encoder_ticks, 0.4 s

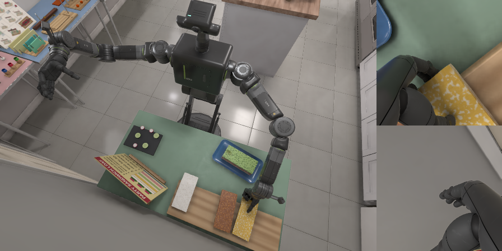R joints 69 73 -18 94 -81 60 -107, 479 -379 1473, 43 88 -18, 90 -43 5, 96, tips 15 -12 123, 21 106 124, 4 106 125, -13 107 122, -28 104 102. L joints 74 56 -96 58 -87 58 -2, 561 502 892, 74 -5 -67, 67 -4 74, 50, tips 15 -14 125, 24 -79 126, 6 -79 126, -10 -40 66, -21 -39 59. Torso joints 388. Base. Camera 684 214 1993, -38 -17 -91, -37 93 -2
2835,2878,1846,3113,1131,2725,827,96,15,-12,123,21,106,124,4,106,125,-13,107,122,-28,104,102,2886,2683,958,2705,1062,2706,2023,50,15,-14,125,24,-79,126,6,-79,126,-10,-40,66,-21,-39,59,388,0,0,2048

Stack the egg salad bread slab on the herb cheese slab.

2835,2878,1846,3113,1131,2725,827,96,15,-12,123,21,106,124,4,106,125,-13,107,122,-28,104,102,2898,2697,958,2728,1055,2716,2034,17,15,-33,125,24,-65,126,6,-64,126,-10,-40,67,-22,-39,60,388,0,0,2048
